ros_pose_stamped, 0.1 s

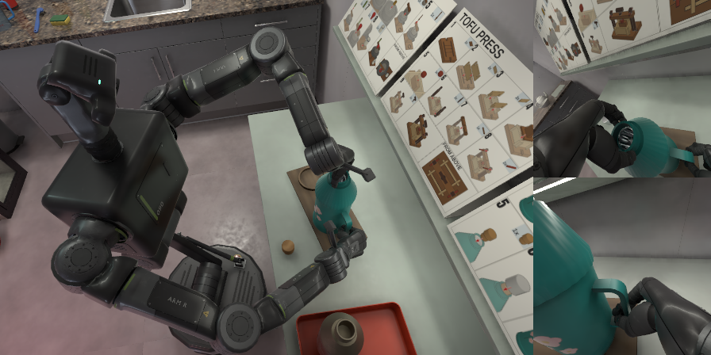R 553 112 895, -24 67 -71, 94 34 0, 0, tips 14 39 124, 24 46 124, 5 48 125, -10 41 61, -22 40 55. L 509 178 1097, 0 0 -100, -37 -93 0, 47, tips 15 -15 124, 24 -77 125, 5 -78 125, -10 -43 56, -22 -41 51. Base. Camera 445 -368 1849, -15 56 -82, 98 17 -7
right_pose: {position: {x: 0.5530, y: 0.1118, z: 0.8954}, orientation: {x: -0.529, y: -0.757, z: -0.220, w: 0.314}}
right_gripper: {position: 0.0000}
right_thumb: {thumb_x: 0.0140, thumb_y: 0.0391, thumb_z: 0.1240}
right_index: {index_x: 0.0238, index_y: 0.0460, index_z: 0.1242}
right_middle: {middle_x: 0.0055, middle_y: 0.0478, middle_z: 0.1251}
right_ring: {ring_x: -0.0098, ring_y: 0.0413, ring_z: 0.0606}
right_little: {little_x: -0.0217, little_y: 0.0404, little_z: 0.0547}
left_pose: {position: {x: 0.5094, y: 0.1781, z: 1.0967}, orientation: {x: -0.982, y: 0.190, z: -0.001, w: 0.000}}
left_gripper: {position: 0.0474}
left_thumb: {thumb_x: 0.0154, thumb_y: -0.0151, thumb_z: 0.1244}
left_index: {index_x: 0.0237, index_y: -0.0771, index_z: 0.1254}
left_middle: {middle_x: 0.0051, middle_y: -0.0778, middle_z: 0.1254}
left_ring: {ring_x: -0.0105, ring_y: -0.0429, ring_z: 0.0561}
left_little: {little_x: -0.0222, little_y: -0.0414, little_z: 0.0506}
base: {forward: 0.0000, left: 0.0000, turn_left: 0.000}

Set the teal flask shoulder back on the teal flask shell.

right_pose: {position: {x: 0.5529, y: 0.1117, z: 0.8953}, orientation: {x: -0.529, y: -0.757, z: -0.220, w: 0.314}}
right_thumb: {thumb_x: 0.0143, thumb_y: 0.0440, thumb_z: 0.1221}
right_index: {index_x: 0.0241, index_y: 0.0470, index_z: 0.1242}
right_middle: {middle_x: 0.0062, middle_y: 0.0464, middle_z: 0.1245}
right_ring: {ring_x: -0.0100, ring_y: 0.0417, ring_z: 0.0613}
right_little: {little_x: -0.0214, little_y: 0.0405, little_z: 0.0546}
left_pose: {position: {x: 0.5088, y: 0.1779, z: 1.0950}, orientation: {x: -0.979, y: 0.205, z: 0.000, w: 0.000}}
left_gripper: {position: 0.0326}
left_thumb: {thumb_x: 0.0184, thumb_y: -0.0539, thumb_z: 0.1125}
left_index: {index_x: 0.0219, index_y: -0.0568, index_z: 0.1213}
left_middle: {middle_x: 0.0060, middle_y: -0.0585, middle_z: 0.1192}
left_ring: {ring_x: -0.0107, ring_y: -0.0431, ring_z: 0.0560}
left_little: {little_x: -0.0217, little_y: -0.0415, little_z: 0.0509}
base: {forward: 0.0001, left: -0.0001, turn_left: 0.000}
